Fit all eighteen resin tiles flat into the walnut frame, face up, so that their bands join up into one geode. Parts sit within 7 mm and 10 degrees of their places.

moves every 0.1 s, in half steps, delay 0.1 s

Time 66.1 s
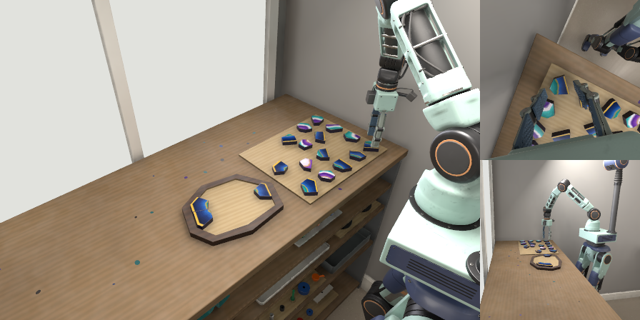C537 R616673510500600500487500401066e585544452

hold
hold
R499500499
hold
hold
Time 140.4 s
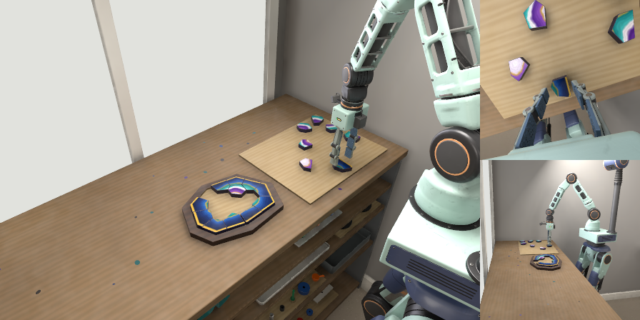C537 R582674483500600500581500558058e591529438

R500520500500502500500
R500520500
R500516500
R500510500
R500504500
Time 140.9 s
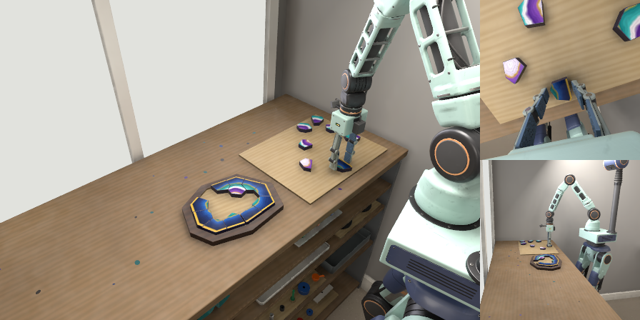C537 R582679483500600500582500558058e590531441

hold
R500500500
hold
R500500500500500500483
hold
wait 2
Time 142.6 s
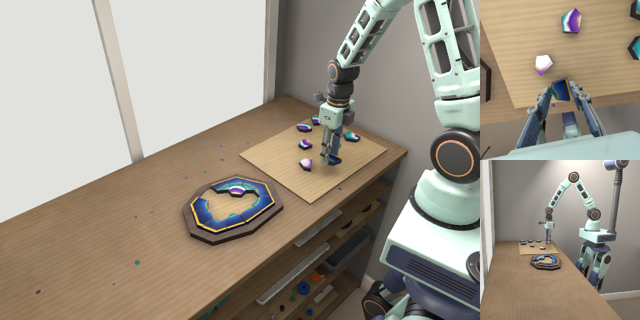C537 R568669478501600500565500576045e587526432

R380500458499430501500
R380502458499428501500
R383502461499426501500
R380500461499424501500
R381500459500424503500
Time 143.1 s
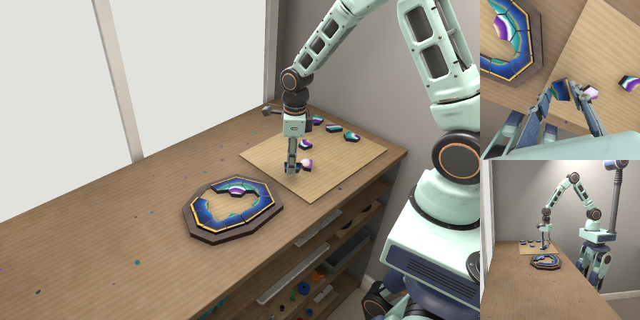C537 R535669466501600500505500600045e575530429

R381500459500424503500
R380500458500426503500
R380500461499430501500
R383500461499436501500
R381502459500442503500
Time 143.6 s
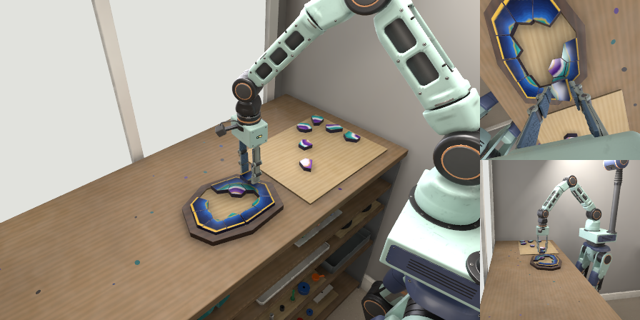C537 R503669455501600500439501579045e562539431

R389506461501450501500
R410510470501466501500
R437516479500482503500
R467514488500492503500
R487512496
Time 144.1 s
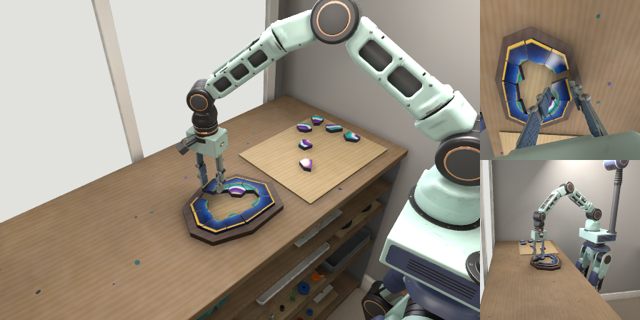C537 R477671446501600500414501550045e548552430

R499506501
hold
hold
hold
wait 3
R500502500
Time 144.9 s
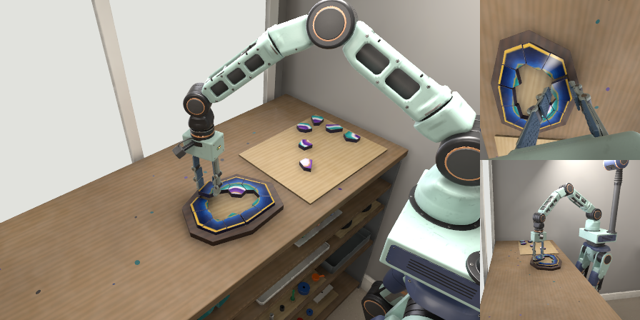C537 R476672446500600501413500549045e547554430

R500504500
R499506499
R499510499
R500512500
R499510501
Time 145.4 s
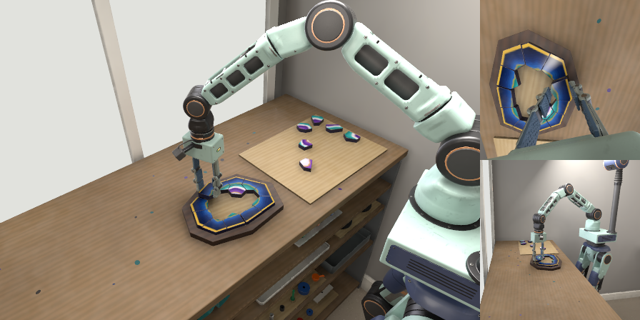C537 R476674445501600501413500549045e547555430

R499510501
R497510500
R497510500
R497510500
R497508500
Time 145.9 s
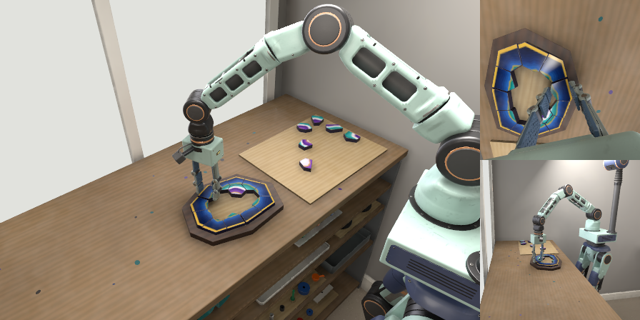C537 R475677446500600501413500549045e546557430

hold
R500500500
hold
hold
R500500500500500500516
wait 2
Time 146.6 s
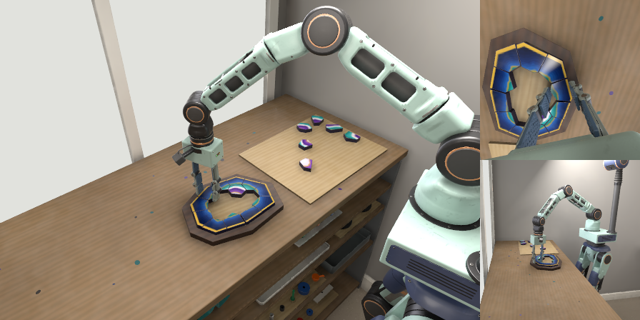C537 R475678446500600501413500549047e545557430

hold
hold
hold
R500490500
R501472501
R519460515500506500500
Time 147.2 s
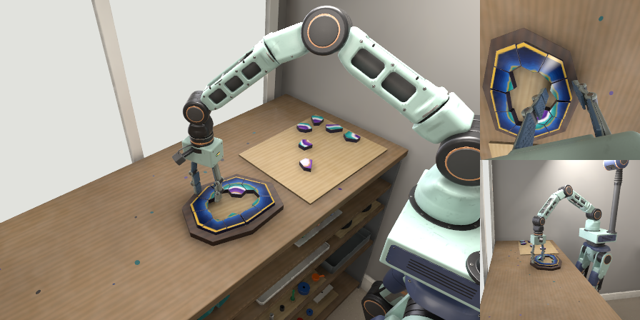C537 R475677446500600501413500549061e545557430

R551460540500518500500
R575470563500528500500
R588486570499534499500
R593496574499538499500
R595500577500542500500
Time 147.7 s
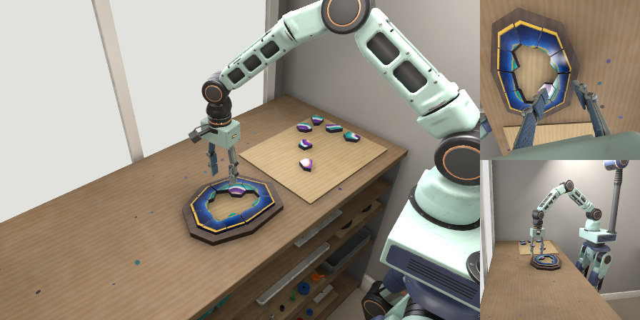C537 R489669457500600501423500564061e556547433

R594500575500544500500
R595500577499546499500
R594500575499546499500
R595500577501546499500
R594500575501546499500
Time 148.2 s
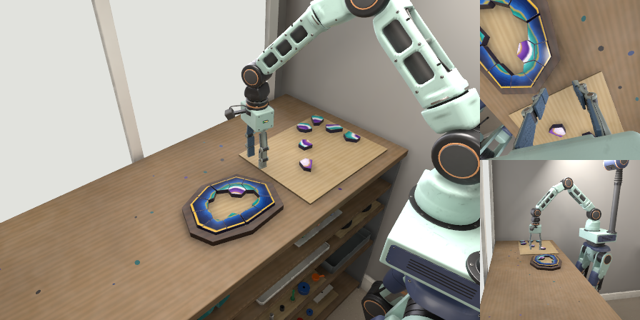C537 R515669478500600500456500590061e569541440

R593500574500546500500
R594500575500544500500
R595500577501542499500
R591502575500538497500
R590506574499534499500
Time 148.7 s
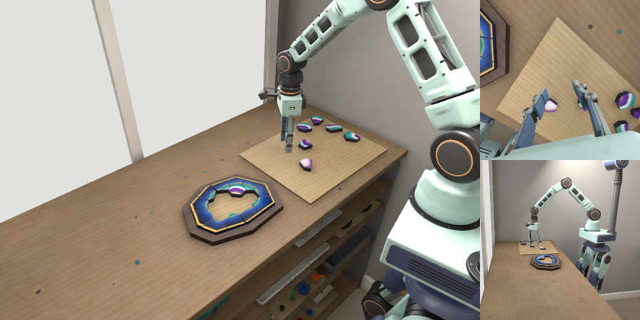C537 R540669499500600500497500600061e580540446

R578514563500526500500
R555522544503514500500
R530524523501506499500
R512518508
R503510503
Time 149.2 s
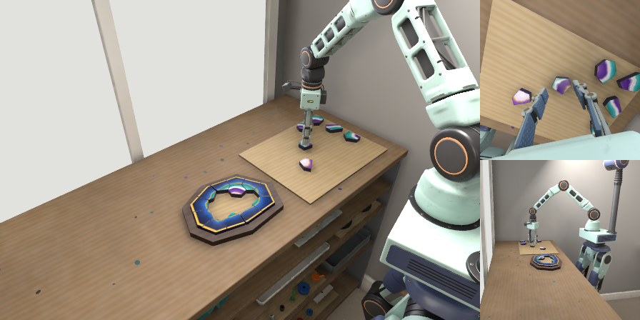C537 R558673513500600499517501599061e586545454

hold
hold
hold
hold
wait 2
R499508499
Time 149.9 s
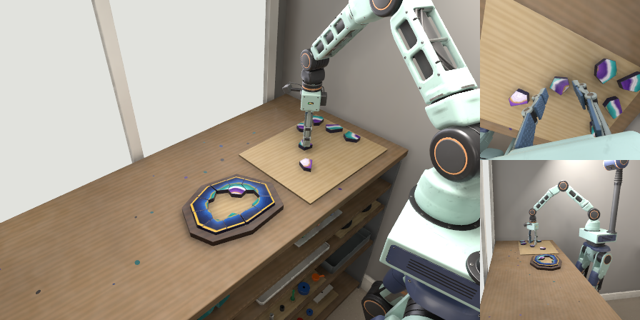C537 R558674513501600500517500599061e586546454

R496514499e490506502
R496518499e489508503
R497516500e494508503
R500512500e497506503
R500508500
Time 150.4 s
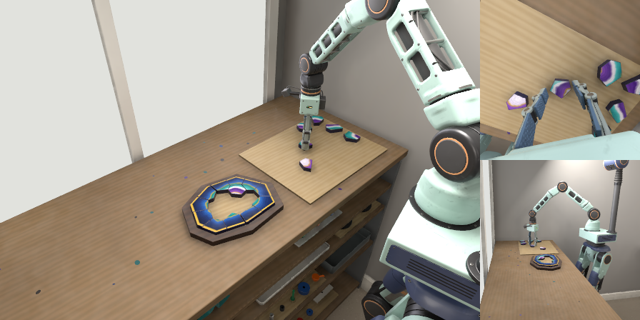C537 R558678513501600500517500599061e585547455

hold
hold
hold
R500500500500502500484
hold
hold
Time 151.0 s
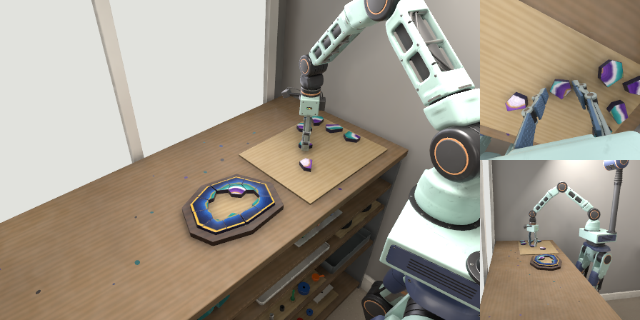C537 R558678513501600500518500598061e584548456

hold
hold
hold
R500496500500500500492
R499480499
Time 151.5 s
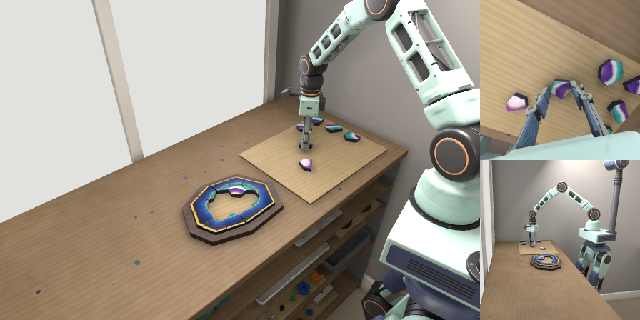C537 R558679513501600500518500598050e584548456

R494462494500502500500
R468454470500510500504
R440458444500518500500
R420474422500524500500
R413490415500530500500
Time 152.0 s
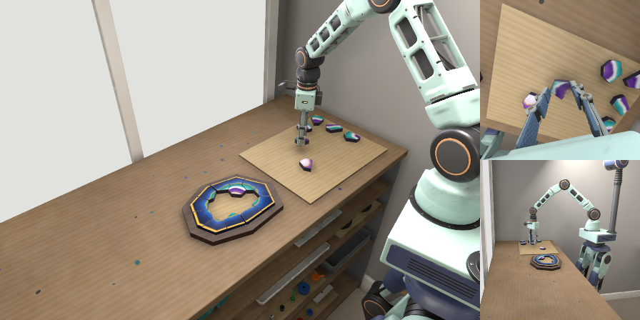C537 R551670507500600500525500597050e582541449

R409498413499534499500
R407500415499536499500
R409500413500536500500
R410500415500536500500
R410500415499536501500
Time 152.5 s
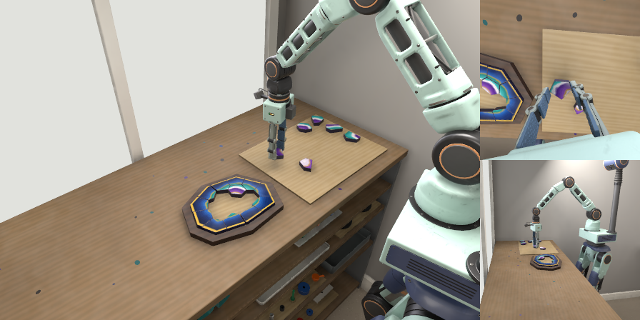C537 R527668483501600500553500585050e567538435

R410502415499538501500
R410500415500536500500
R409500413500534500500
R411502416501530501500
R416504420501526501500
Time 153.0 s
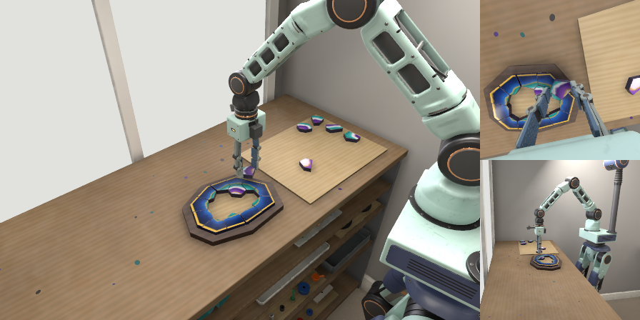C537 R502668460501600499578500562050e554540420

R433510437500516500500
R452514455499510501500
R474516478
R490512493
R499508499
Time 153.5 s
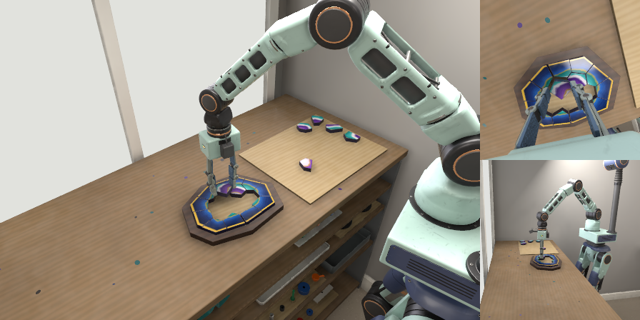C537 R486671445500600499587500550050e545545412

hold
hold
hold
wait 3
R500500500501502499500
R497502500501504499500
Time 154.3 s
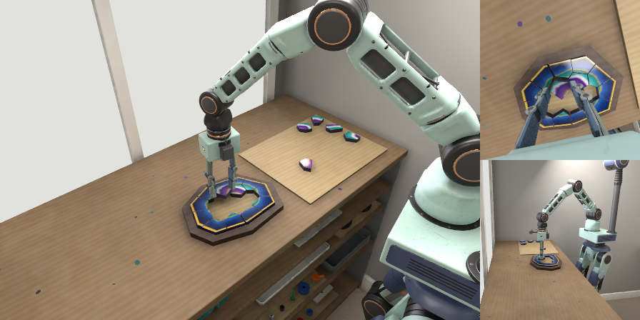C537 R486672445500600499587501550050e545546412

R496506499500504500500
R499508499
R500508500
R500510500
R500510503
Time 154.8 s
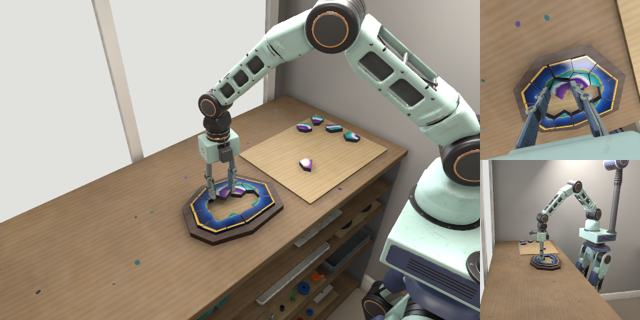C537 R486674444500600499588500548050e544547412

R500510506
R500508506
hold
hold
R500500500500500500510
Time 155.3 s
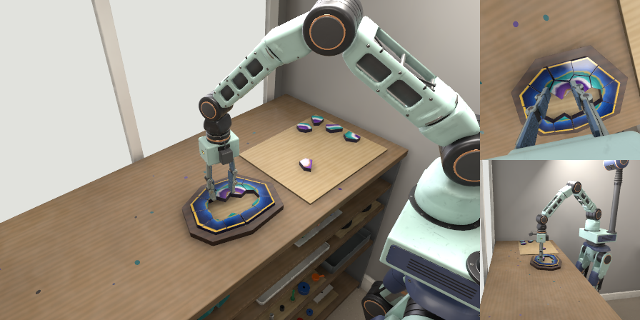C537 R486676445500600499588500548050e543548413

R500500500500500500507
hold
hold
hold
R503486503
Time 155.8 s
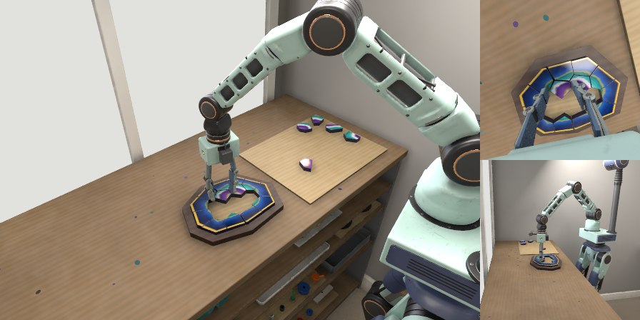C537 R486676445500600499588500548057e543548413

R507468507
R533462523500498500500
R566472543
R591484561500496500500
R601492568500496500500
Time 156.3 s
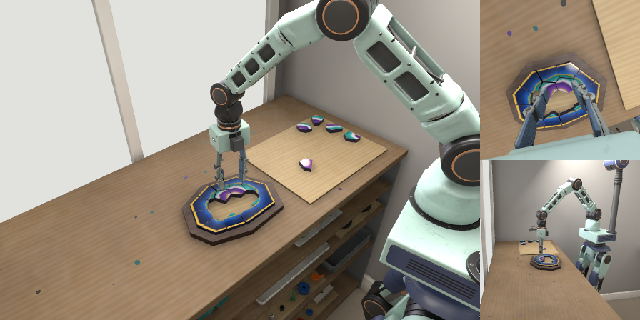C537 R495669452500600500587500549057e549542414

R604498568499496499500
R602500569499496499500
R604500571500494500500
R604500568501494499500
R604500568501494499500
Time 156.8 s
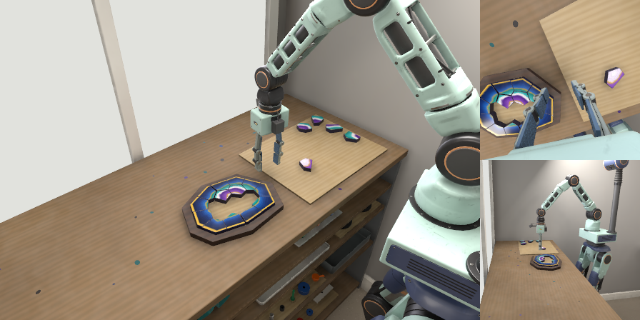C537 R523668471499600499585501553057e563535425

R604500571499494499500
R604500571499494499500
R602500569501494499500
R605500569501494499500
R602500569500494500500
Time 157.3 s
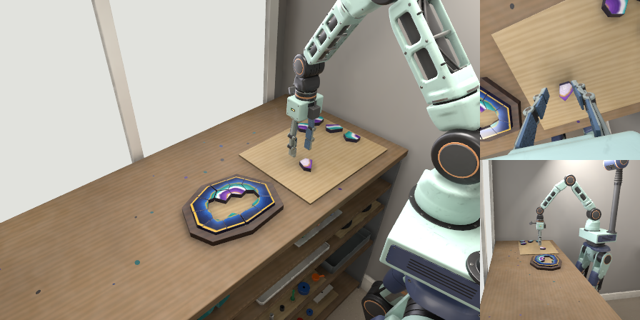C537 R552669490500600499581500558057e576534436

R601500571500494500500
R604500571
R602500569501496499500
R602500569501494499500
R601504568
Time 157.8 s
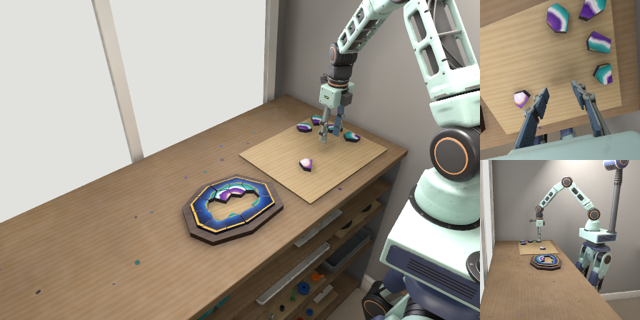C537 R579668509500600499578501562057e590536447

R599508567500496500500
R582516556
R556522540
R530522520
R512518508
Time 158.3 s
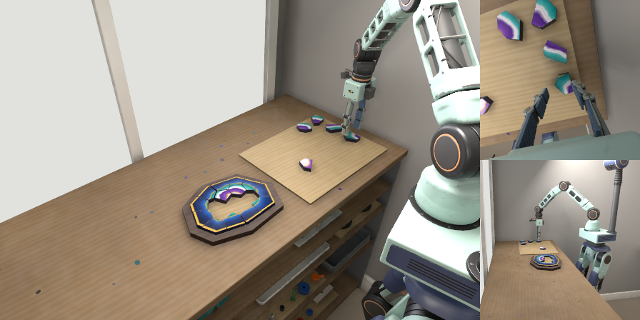C537 R601672524500600499577501564057e602544457

R501510501
hold
hold
hold
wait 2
R500506500
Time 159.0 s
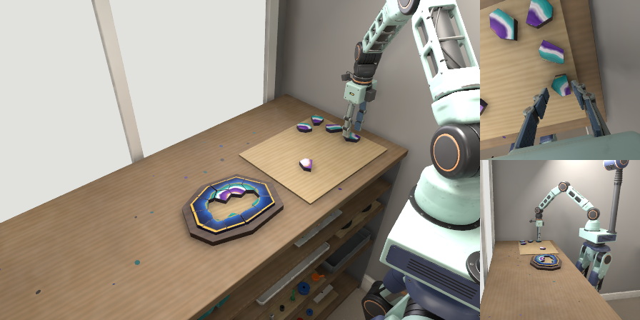C537 R601674524500600499577500564057e602546459

R499514501
R499518501
R500518500500498500500
R500514500
R500508500
